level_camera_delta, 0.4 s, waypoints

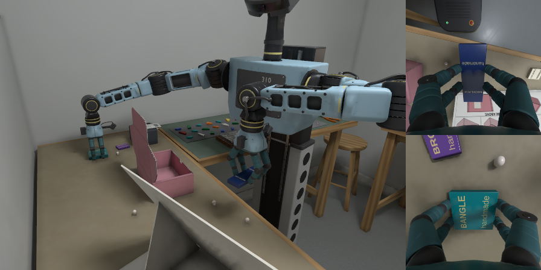R -461 506 1050, 0 100 0, 43 0 -91, 70, tips 19 -42 131, 19 44 131, -19 44 131, -19 -43 131. L 130 370 640, 0 100 0, 67 0 -74, 34, tips 18 24 130, 19 -26 130, -19 -26 130, -19 25 130. Base. Camera 521, 0 37 93, 100 -1 0

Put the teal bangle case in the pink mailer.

R500472500500500500486t500517499i500472496m500472496r500527496 L500500500500500500485t500477492i500541478m500539480r500461480 B500500500
